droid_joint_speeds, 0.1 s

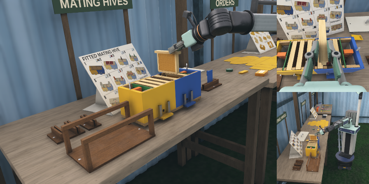R joints -2 96 126 126 -60 -70 -107, 853 -156 265, 42 -80 -44, -89 -46 -1, 19. Torso joints 644. Camera 1206 748 408, -19 -93 -31, -97 23 -10

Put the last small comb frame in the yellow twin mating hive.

[0.01, 0.01, -0.007, -0.007, 0.01, 0.01, -0.01, 1.00, 0.000]
